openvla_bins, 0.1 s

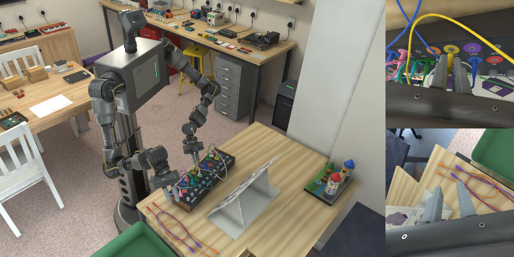R -84 310 1304, 34 93 13, -92 30 25, 24. L 25 205 1726, 22 97 7, 92 -23 31, 9. Base. Camera 2115, -2 -79 -62

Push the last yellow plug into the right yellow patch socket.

128 128 128 128 128 128 55 128 128 128 128 128 128 0 128 128 128
